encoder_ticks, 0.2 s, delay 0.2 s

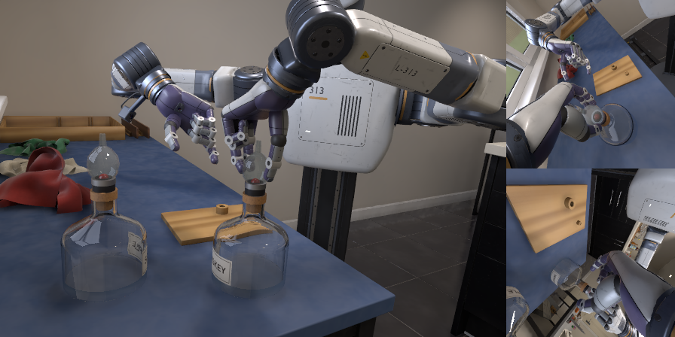R joints 70 87 -62 125 131 -57 -136, 435 -224 980, 72 49 -49, -68 65 -33, 44, tips 15 6 124, 15 87 126, 6 43 74, -10 40 66, -21 39 60. L joints 95 7 -80 64 124 -86 -64, 519 -88 988, -1 0 -100, 57 82 -1, 37, tips 15 -19 124, 24 -71 126, 7 -72 126, -10 -43 56, -22 -42 51. Torso joints 585. Base. Camera 1057 40 1126, -94 -23 -25, -26 96 7
2846,3033,1343,3476,3540,1396,498,44,15,6,124,15,87,126,6,43,74,-10,40,66,-21,39,60,3130,2125,1134,2779,3461,1073,1315,37,15,-19,124,24,-71,126,7,-72,126,-10,-43,56,-22,-42,51,585,0,0,2048

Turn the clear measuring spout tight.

2845,3033,1343,3476,3540,1396,497,44,15,6,124,15,87,126,6,44,73,-10,40,66,-21,39,60,3131,2123,1137,2776,3462,1070,1316,71,15,1,124,24,-93,126,7,-93,126,-10,-43,60,-21,-40,54,585,0,0,2048
